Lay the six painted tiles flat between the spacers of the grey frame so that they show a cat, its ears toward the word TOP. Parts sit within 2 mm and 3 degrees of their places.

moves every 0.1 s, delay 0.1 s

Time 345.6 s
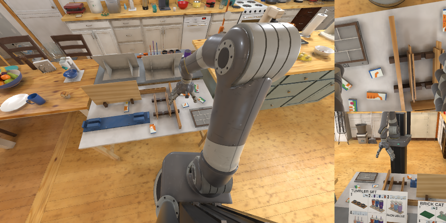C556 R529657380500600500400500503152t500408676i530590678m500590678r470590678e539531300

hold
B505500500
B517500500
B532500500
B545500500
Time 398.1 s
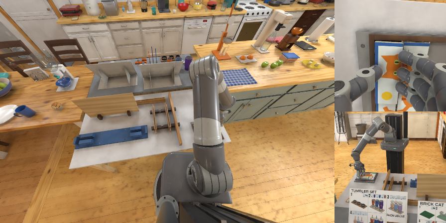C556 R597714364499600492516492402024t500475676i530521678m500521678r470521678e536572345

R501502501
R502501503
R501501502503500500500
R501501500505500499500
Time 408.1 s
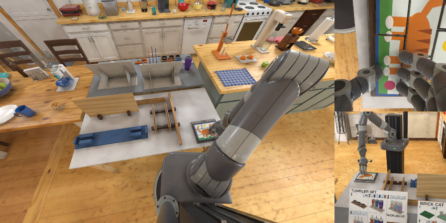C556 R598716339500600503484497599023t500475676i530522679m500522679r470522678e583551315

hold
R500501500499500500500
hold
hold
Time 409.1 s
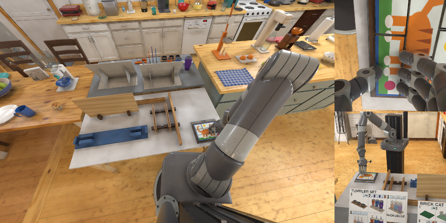C556 R598716339499600500484500599025t500475676i530523678m500523678r470523678e582552317

R500494500t500499500r500501500
R500489500
R500480500
R499471501
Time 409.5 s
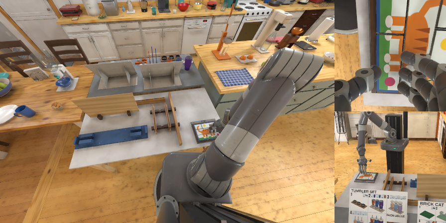C556 R598710339500600500484500599029t500473676i530525678m500525678r470525678e579548313

R497462504e477475479
R494457507e472474477
R488459514e471478480
R482465522
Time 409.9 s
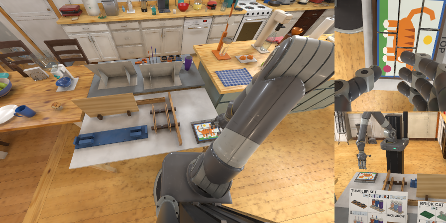C556 R595693343500600501484499599028t500473676i530525678m500525678r470525678e568537304

R476475530
R473484534
R475493532
R479498526
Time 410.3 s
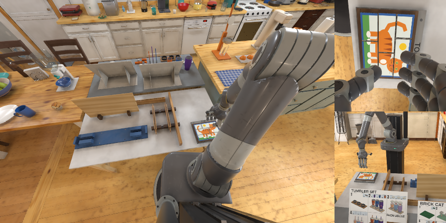C556 R584685356500600500484500599028t500473676i530525678m500525678r470525678e560535304

R485500518
R491500511
hold
R499500501
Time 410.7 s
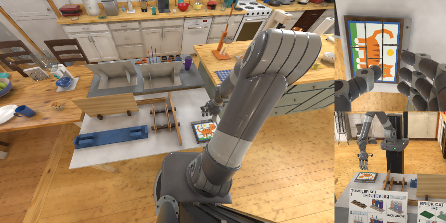C556 R580685362500600500484500599028t500473676i530525678m500525678r470525678e558536307

hold
hold
hold
hold
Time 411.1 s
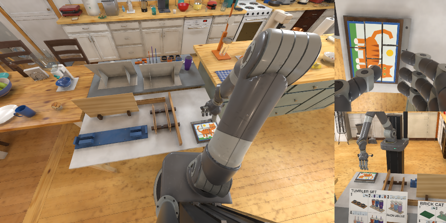C556 R580685362500600500484500599028t500473676i530525678m500525678r470525678e558536307

hold
hold
hold
hold
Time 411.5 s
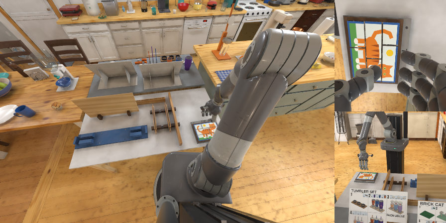C556 R580685362500600500484500599028t500473676i530525678m500525678r470525678e558536307

done
